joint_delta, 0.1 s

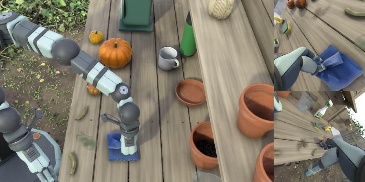R joints 125 2 62 82 62 -2 -10, 580 2 1072, 0 0 -100, 100 0 0, 81, tips 13 -10 103, 18 89 104, 3 90 105, -11 90 102. L joints 104 10 -12 41 -30 -50 -26, 634 285 921, -31 26 -92, -71 58 40, 0, tips 11 -29 105, 15 -43 105, 5 -38 53, -9 -36 47. Torso joints 758. Camera 1013 -95 1909, -43 47 -77, 71 71 5

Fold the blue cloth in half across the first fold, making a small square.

L482501518461509477503500t503483494i502515493m500500500r500501500
